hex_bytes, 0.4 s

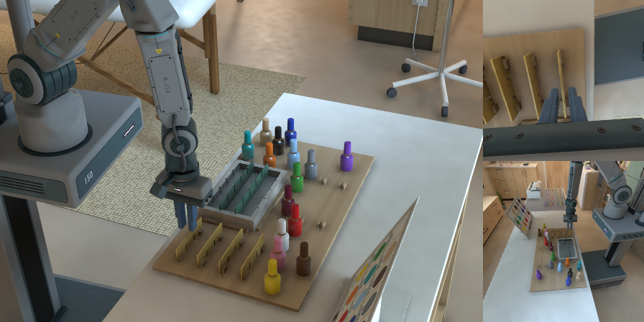R -142 970 1195, 0 100 0, -91 0 41, 14. Base. Camera 1043, -1 56 83, 100 3 0

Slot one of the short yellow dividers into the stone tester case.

80A7E98C2800800800DEB800800800
